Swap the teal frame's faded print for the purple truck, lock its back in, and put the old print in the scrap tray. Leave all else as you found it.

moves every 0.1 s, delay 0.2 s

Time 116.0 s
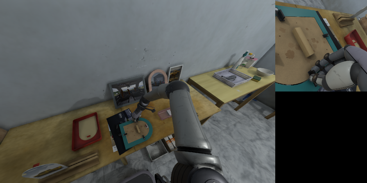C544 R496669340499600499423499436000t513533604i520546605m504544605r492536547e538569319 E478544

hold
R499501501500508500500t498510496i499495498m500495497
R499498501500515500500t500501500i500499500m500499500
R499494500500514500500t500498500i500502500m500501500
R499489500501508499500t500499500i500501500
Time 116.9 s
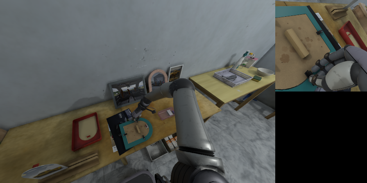C544 R496664341500600500415500448004t513531605i520548605m504546606r492536547e542562316 E478544

R517451517517495501500t500476500i500525500m500525500r500499505e517460480
R520456519522494500500t499473500i500526500m501527500r500499505e519463478
R520463520524493500500t500475498i500520499m501525499
R519470519525493501500i500511499m501516499
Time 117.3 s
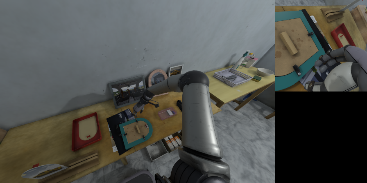C544 R501648346498599514417507445048t513510605i520571606m504569606r492534552e548549310 E478544

R515478516521493501500i500506499r500500501
R511485511517495501500r500500501
R506492506510497500500
hold
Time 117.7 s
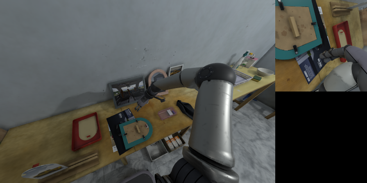C544 R507637354495591541421521442081t513490603i520588605m505589605r492534555e556543304 E478544

hold
hold
hold
hold
